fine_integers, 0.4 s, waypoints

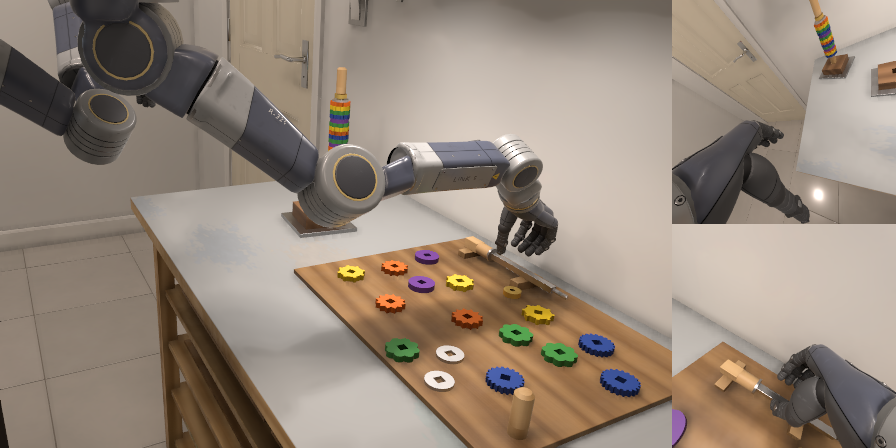R 575 -621 68, 18 22 -96, 85 -53 4, 28, tips 15 25 124, 21 68 126, 4 69 125, -12 69 122, -28 71 109. L 489 163 240, 0 0 -100, -100 0 0, 96, tips 15 12 123, 21 -106 124, 4 -106 125, -13 -107 122, -28 -104 102. Base. Camera -504 -727 501, 86 36 -37, 40 -91 5
57526,-62095,6759,-26287,-14708,-4101,2789,1492,2539,12430,2095,6803,12566,405,6851,12524,-1243,6871,12178,-2752,7099,10921,48883,16286,23996,22212,-22212,-51,9600,1505,1198,12309,2110,-10566,12424,401,-10619,12530,-1254,-10691,12154,-2814,-10437,10222,0,0,0

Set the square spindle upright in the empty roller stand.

57537,-62201,4033,-26296,-14712,-4096,2108,1492,2938,12380,2095,6453,12516,407,6698,12522,-1243,6571,12178,-2752,6799,10920,48913,16270,23981,22210,-22208,-47,9600,1505,1198,12309,2110,-10566,12424,401,-10619,12530,-1254,-10691,12154,-2814,-10437,10222,4,13,2
